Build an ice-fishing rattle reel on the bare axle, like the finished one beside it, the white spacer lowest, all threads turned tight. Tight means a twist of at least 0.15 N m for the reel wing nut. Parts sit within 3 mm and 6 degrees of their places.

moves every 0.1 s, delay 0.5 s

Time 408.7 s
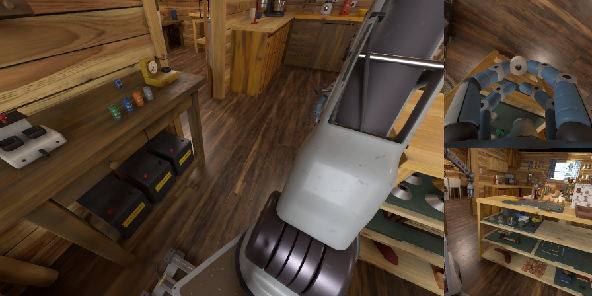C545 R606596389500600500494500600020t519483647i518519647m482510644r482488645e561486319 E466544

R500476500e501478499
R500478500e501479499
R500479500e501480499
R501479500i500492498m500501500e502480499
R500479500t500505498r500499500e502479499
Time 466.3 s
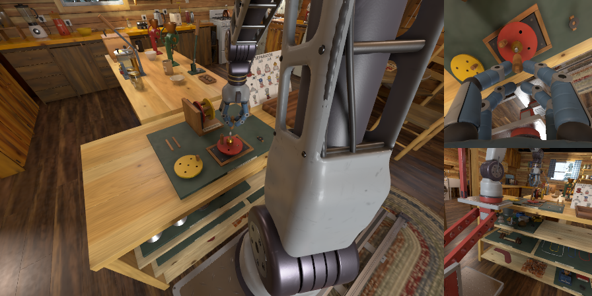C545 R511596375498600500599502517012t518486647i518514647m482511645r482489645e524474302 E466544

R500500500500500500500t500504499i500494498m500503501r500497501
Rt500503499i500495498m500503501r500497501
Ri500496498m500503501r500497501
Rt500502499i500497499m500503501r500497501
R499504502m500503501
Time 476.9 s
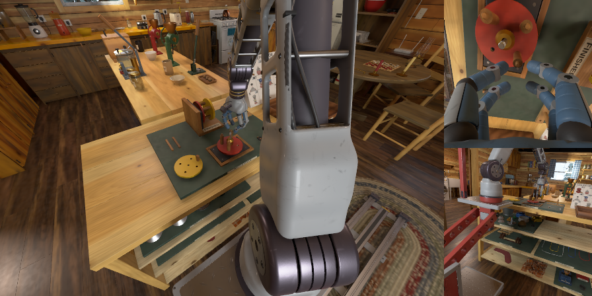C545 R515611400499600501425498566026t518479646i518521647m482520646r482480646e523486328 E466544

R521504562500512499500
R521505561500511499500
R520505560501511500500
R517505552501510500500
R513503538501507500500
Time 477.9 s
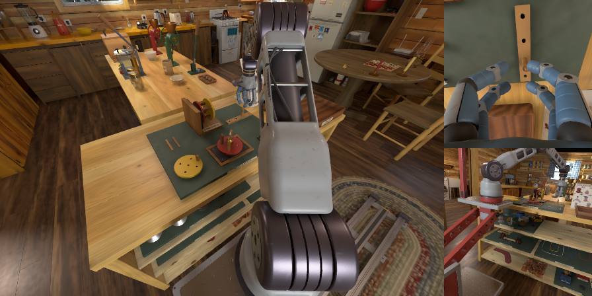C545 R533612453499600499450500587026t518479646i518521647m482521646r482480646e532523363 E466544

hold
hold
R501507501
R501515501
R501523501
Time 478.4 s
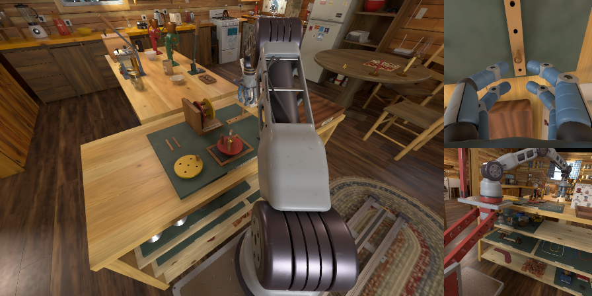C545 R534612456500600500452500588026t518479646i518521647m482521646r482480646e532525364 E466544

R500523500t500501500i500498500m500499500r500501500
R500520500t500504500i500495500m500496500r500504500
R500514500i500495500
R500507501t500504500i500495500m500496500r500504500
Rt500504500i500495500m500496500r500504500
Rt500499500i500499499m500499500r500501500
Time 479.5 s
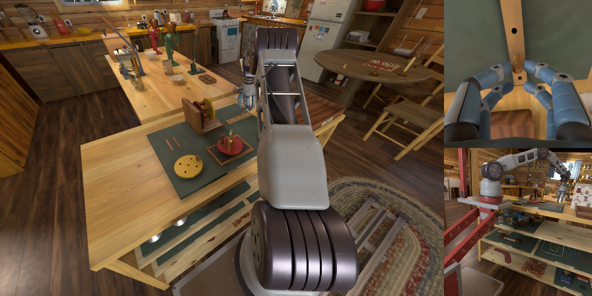C545 R535624456500600500452500588015t518484646i518515647m482515646r482485646e532530367 E466544

R500487500t500513495i500481492m500490496r500510496
R500478495t500511496i500483493m500492497r500508497
R498474486500501500500t500510496i500485494m500494498r500506498
R496475471499502500500t500509496i500487495m500495498r500505498
R493480455499504500500t500508497i500489496m500497499r500503499
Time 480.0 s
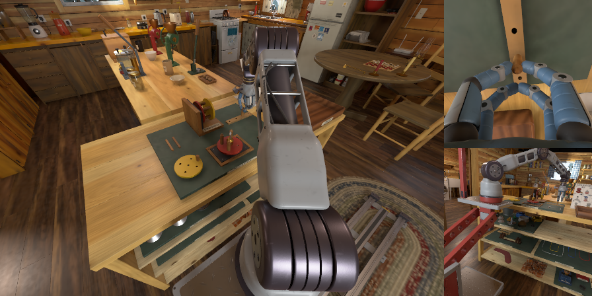C545 R535623456500600500452500588010t518486646i518512646m482506642r482495643e532530366 E466544

R492486443499506500500t500507497i500490496m500498499r500502499
R491490438499507500500t500506498i500491497m500499500r500501500
R491495438499507500500t500505498i500492497m500500499r500500499
R491497438498507500500m500500499
R491498438498507500500m500501500r500499500
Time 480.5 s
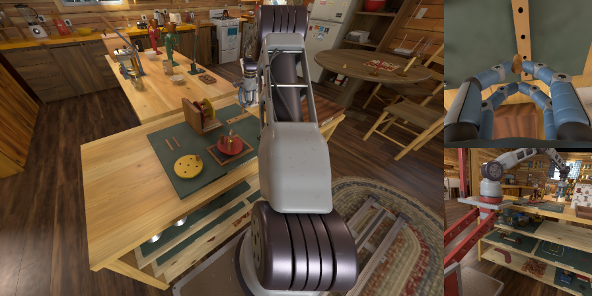C545 R533612446500600500454500589011t518486646i518513646m482506643r482494643e531514358 E466544

R491499437498507500500m500499500r500501500
R492500438499507499500t500507497i500490496m500497499r500503499
R492502440499507499500
R493501449499505500500t500508497i500489496m500496499r500504499
R495501463498504500500m500497499r500503499
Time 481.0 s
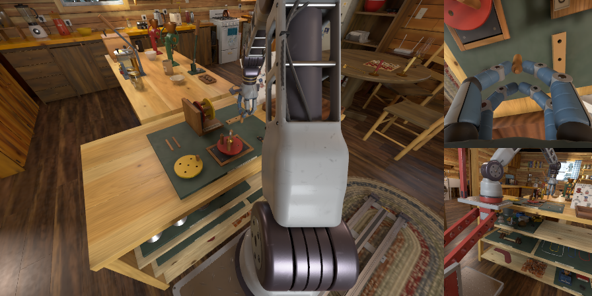C545 R529609414500600499465501594012t518485646i518513646m482508643r482493643e529492337 E466544

R497501480
R499501492499501500500
Ri500490496m500498499r500502499
R500500500t500507498
Ri500490497m500498500
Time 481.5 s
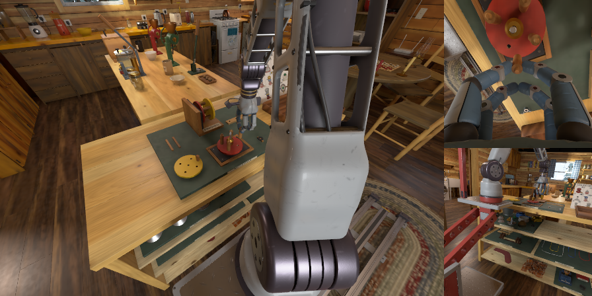C545 R525609387501600498475502597011t518486646i518513646m482507644r482494644e527481320 E466544

Ri500491497m500499500r500501500
R497505499501500500500t500506498
R495510498t500505498i500492497m500501500r500499500
R495512498501500500500t500504498i500494497r500499500
R497510499501500501500i500495498m500502501r500498501
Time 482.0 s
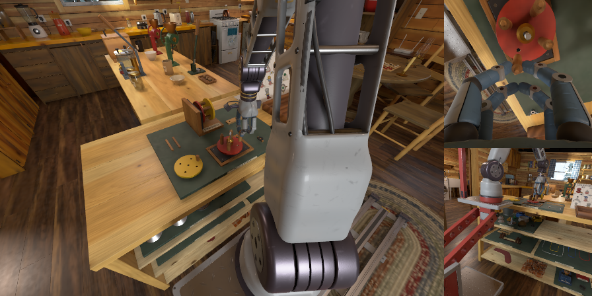C545 R524609385501600497476503597011t518486647i518513646m482507644r482493644e527481319 E466544

R498509500
R500508500t500503499m500501500r500499500
R500508500t500501500i500498500m500499500r500501500
R500507500t500499500i500500499m500499499r500501499
Ri500501500m500500499r500500499
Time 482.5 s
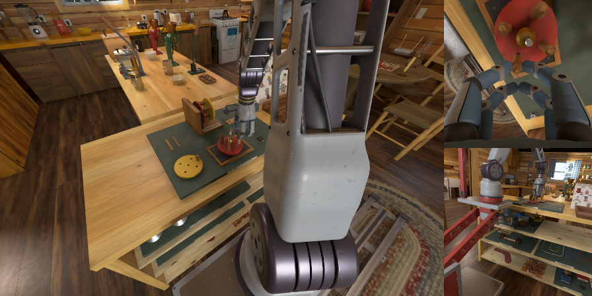C545 R523613385501600498476502597012t518485646i518513646m482508644r482492644e526482321 E466544

R500502500t500499500m500501500r500499500
Rt500499500i500501500m500502500r500498500
Rt500497500i500503500m500504501r500496501
Rt500495500i500506500m500508501r500492501
Rt500496500m500509502r500491502
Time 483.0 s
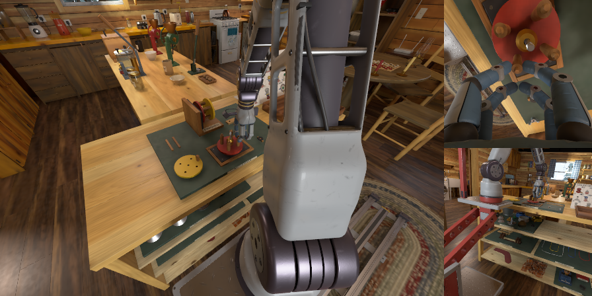C545 R523617385500600499476501597014t518484647i518514646m482508644r482492644e526483323 E466544

Rm500508502r500492502
hold
R500495500t500498500i500503500m500505501r500495501
R500487500t500494500i500506500m500507500r500492500
R498475499t500491500i500509500m500510500r500490500
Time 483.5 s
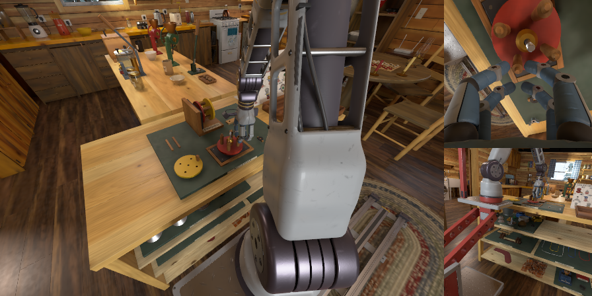C545 R523617385500600499476501597024t518479647i518519646m482515645r482485645e526483324 E466544

R495463498t500490500i500511500m500511500r500488500
R484463492500501500500t500489500i500512500m500512500r500488500
R469474485500502500500t500489500i500512500m500512500r500488500
R455490478500503500500t500489500i500512500m500512500r500488500
R448503474500504500500t500489500i500512500m500512500r500488500
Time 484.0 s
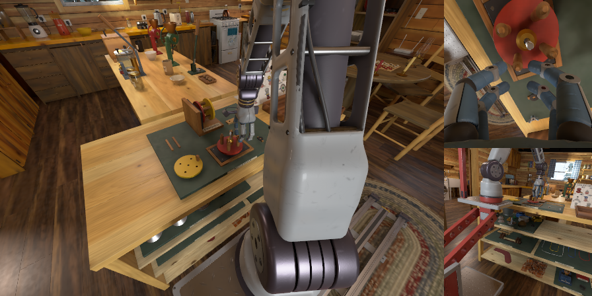C545 R522612384500600499476501597036t518473647i518526647m482525647r482475646e526481320 E466544

R445513473500505500500t500489500i500511500m500512500r500488500
R445518473500505501500t500489500i500511500m500512500r500488500
R446521473500505501500t500489500i500511500m500512500r500489500
R447523474500505501500t500489500i500512500m500512500r500489500
R448525475500505501500t500489500i500512500m500511500r500489500
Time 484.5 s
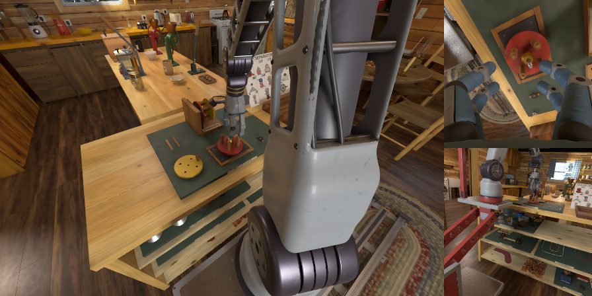C545 R506602377501600499480501598071t518456647i518543647m482543647r482457647e521476308 E466544

R450525476500505501500t500490500i500512500m500511500r500488500
R457523479500504501500t500489500i500511500m500511500r500488500
R469517485500503501500t500493500
R483509492t500495500i500504500
R493504497t500499500
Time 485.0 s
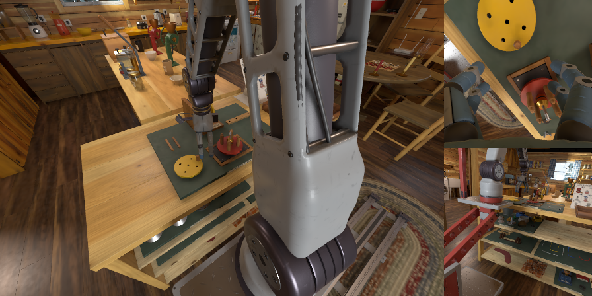C545 R479613363501600500489500599106t518438647i518561647m482561647r482439647e508478309 E466544

hold
hold
hold
hold
R500508501
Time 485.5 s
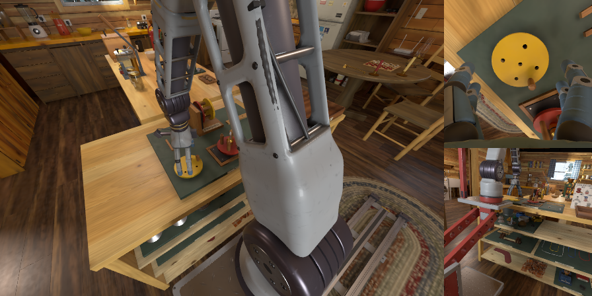C545 R465620357500600500493500600126t518427647i518573647m482572647r482427647e499482311 E466544

R500517503
R500526503
R500528502t500501500i500499500m500499500r500501500
R500524501t500505500i500495500m500496500r500504500
R500516501t500508500i500492500m500492500r500508500
R500508500t500510499i500490499m500490499r500510499
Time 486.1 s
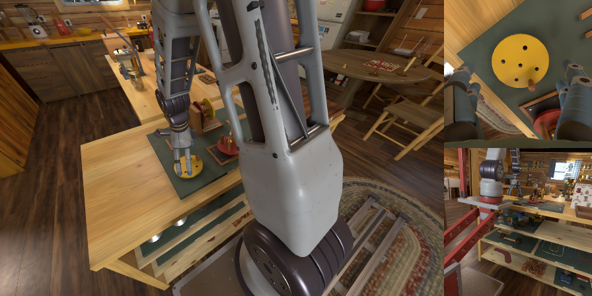C545 R465622357500600500493500600126t518427647i518573647m482572647r482427647e498483313 E466544

Rt500504501i500498501m500498501r500502501
Rt500507502i500486503m500487503r500513503
Rt500518504i500469504m500469504r500530504
Rt500526502i500459501m500458501r500541501
hold
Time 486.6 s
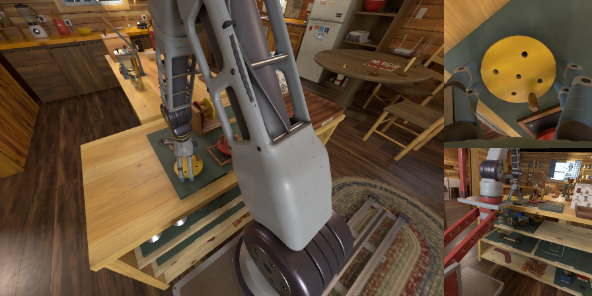C545 R465633358500600500493500600116t518434647i518566647m482566647r482434647e493488320 E466544

Rm500461500
R500495500r500540500
R500487500
R504475503
R512464508
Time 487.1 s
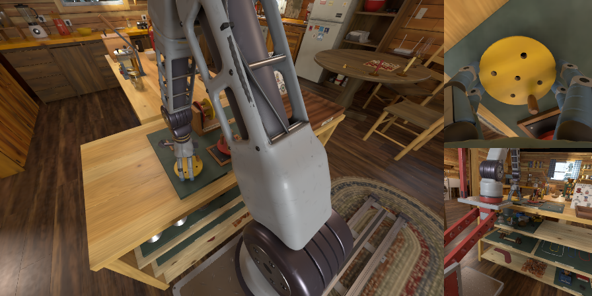C545 R465633358500600500493500600108t519438648i518562648m482562649r482438648e493488320 E466544

R524459515
R535460522
R544464526
R548467529
R549472530501499499500
R550476531
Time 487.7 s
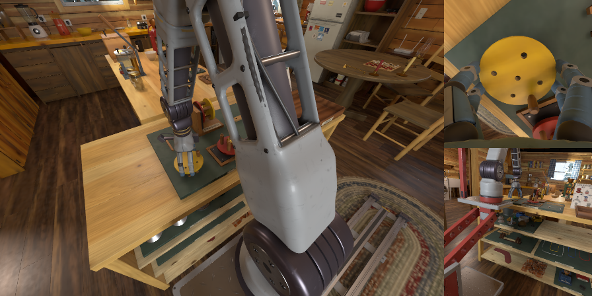C545 R468622360500600500493500600108t519438648i518562648m482562649r482438648e501482313 E466544

R550481530
R550488530
R541498525
R526508516500499500500
R511511508
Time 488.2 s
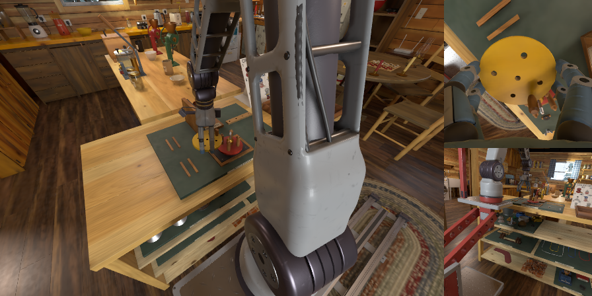C545 R491605373500600500493500600108t519438648i518562648m482562649r482438648e516477309 E466544

R504507502500500499500
hold
hold
hold
R498503500
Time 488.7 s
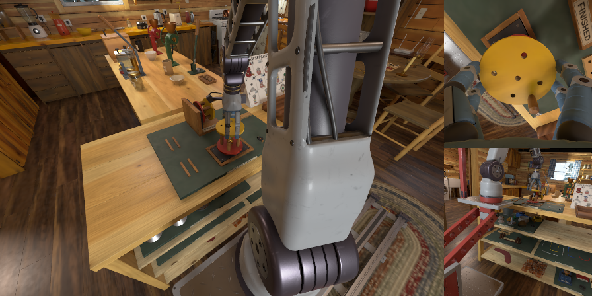C545 R510603385499600500492500600108t519438648i518562648m482562649r482438648e522479315 E466544

R496507500
R497509500500500501500i501462500m501461500r501541500
R499508499
R500508500
R500509500
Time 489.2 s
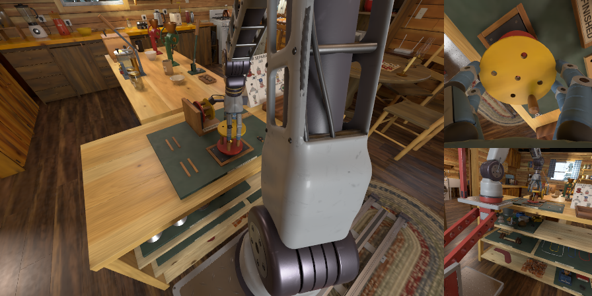C545 R511604385500600500492500600108t519438648i518562648m482562649r482438648e522479315 E466544

R500510500
R500511500t499518502i501471502m501470502r501531502
R500511500t500506501i500490502m500490502r500510502
R500509500t500499500i500501500m500501500r500499500
hold
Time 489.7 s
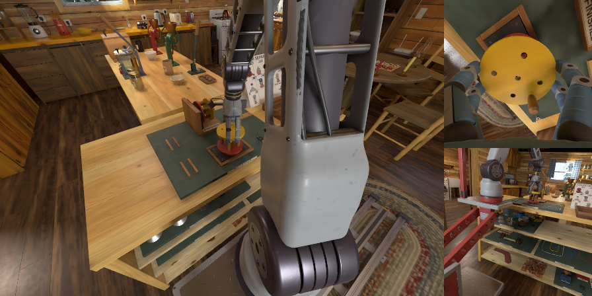C545 R509608385499600500492500600108t519438648i518562648m482562648r482438648e521480318 E466544

hold
R500500500t500500501i500500501m500500501r500500501
Rt500498501i500502501m500502501r500498501
Rt500493500i500507500m500507500r500493500
Rt499492499i500508499m500508499r500493499
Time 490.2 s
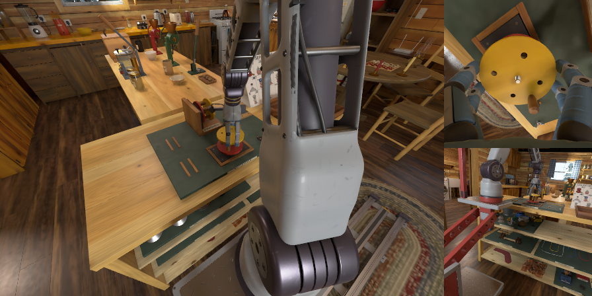C545 R509613385499600500492500600112t519436648i518563648m482563648r482436648e521482321 E466544

Rt499495498m500506498
R500495500t499505498i500499498m500499498r500501498
R500488500t500510499i500493499m500494499r500506499
R505481502500501500500t500512499i500491499m500491499r500509499
R513478504500503500500t500509499i500490499m500490499r500509499
R527479509500512500500t500506500i500490500m500490500r500510500
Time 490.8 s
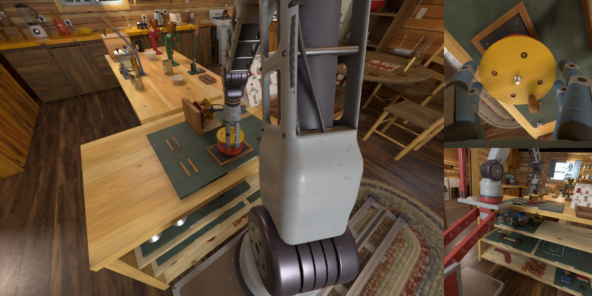C545 R509614385499600500492500600126t519428648i518572648m482572648r482428648e521482321 E466544

R542483513500524500500t500504500i500490500m500490500r500510500
R552491517499534500500t500504500i500489500m500489500r500511500
R555498518499539500500t500505500i500489500m500489500r500511500
R554509518500541499500t500507500i500489500m500489500r500511500
R552519516500541499500t500508500i500489500m500489500r500511500
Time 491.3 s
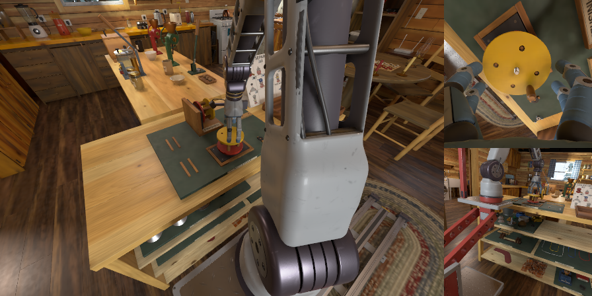C545 R513606386499600501495499600103t518442646i518561647m482561647r482439647e524479316 E466544

R543531514500540500500t500508500i500488500m500488500r500512500
R533541511500538500500t500508500i500488500m500488500r500512500
R520541506500533499500t500508500i500488500m500488500r500512500
R510532503500524499500t500508500i500495500m500495500r500505500
R502518501501514499500t500509500i500495500m500495500r500505500
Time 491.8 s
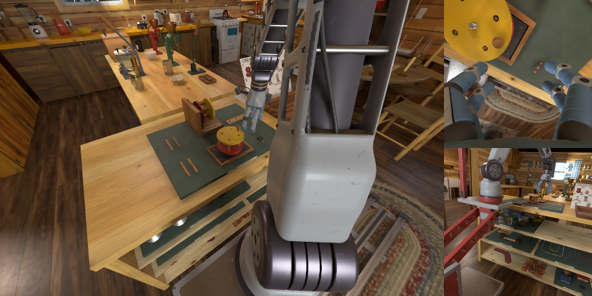C545 R539605395499600500554500584079t518450646i518545647m482545647r482455647e535483323 E466544

R500508500t500510500
R499502500500501500500t500502500i500494499m500495499r500506499
R500500500t500509498i500483496m500483496r500517496
Rt500502500i500500499m500499500r500500499
Rt500503500i500499500m500499500r500501500
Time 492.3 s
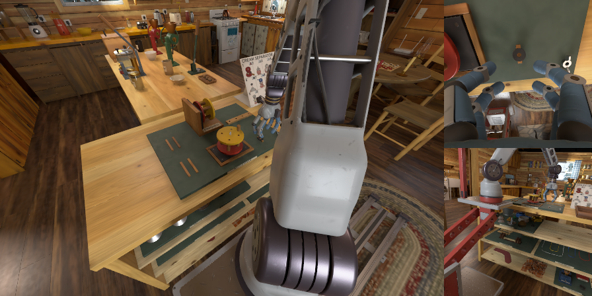C545 R551622398500600500590500543051t518463646i518530647m482530647r482470647e540491334 E466544

Ri500508502m500508502r500492502
R500501500i500505501
R499504500
R499509500
R499514501
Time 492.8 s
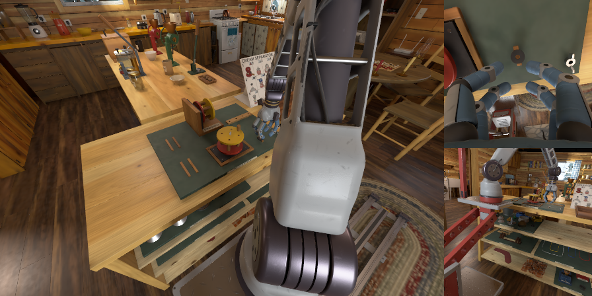C545 R551623398500600500591500540033t518472646i518521645m482521645r482479645e540491335 E466544

R500517501
R500517500
R500514500
R500512500
R500509500t500502501i500497500m500498500r500502500
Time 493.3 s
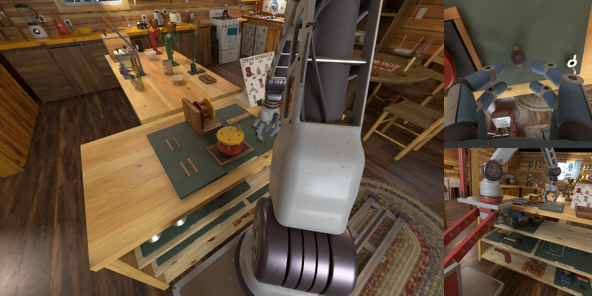C545 R551625398500600500591500541039t518473646i518527646m482527647r482473647e541493337 E466544

R500507500t500501500m500496499r500504499
R500505500t500505499i500491498m500490498r500510498
Rt500502500i500499500m500499500r500501500
Rt500503499i500497499m500497499r500503499
Rt500500501i500501501m500501501r500499501
